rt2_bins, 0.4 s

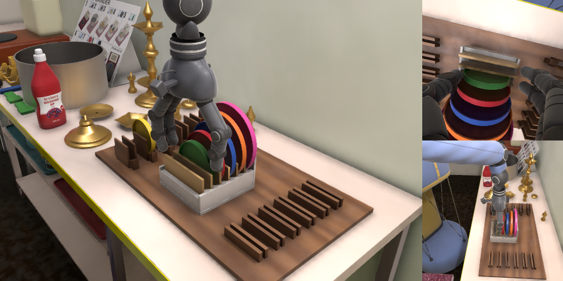R 660 -10 105, -1 0 -100, -62 78 0, 102, tips 0 -66 177, 15 58 179, -15 61 178. Camera 580 -655 471, 16 87 -47, 98 -18 0

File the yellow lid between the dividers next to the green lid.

0 128 124 141 128 128 128 84 128 130 128 128 128 128 128 128 128
